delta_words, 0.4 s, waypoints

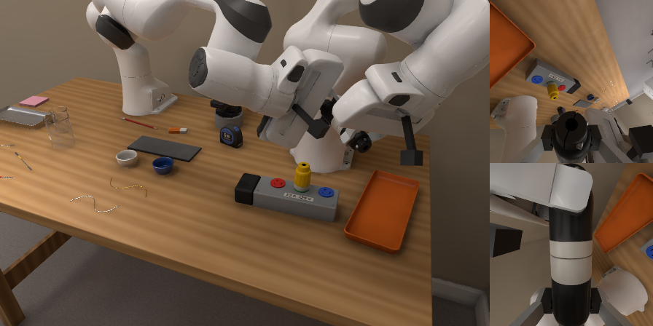R 171 315 684, 90 38 21, -40 92 4, 37. L 208 331 603, -49 84 25, -83 -35 -44, 37. Camera 596, 0 54 84, 100 0 0

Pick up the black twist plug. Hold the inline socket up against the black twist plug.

R near 1 tipright 1 close 10 L near 1 tipnear 4 ccw 2 tipleft 9 close 37
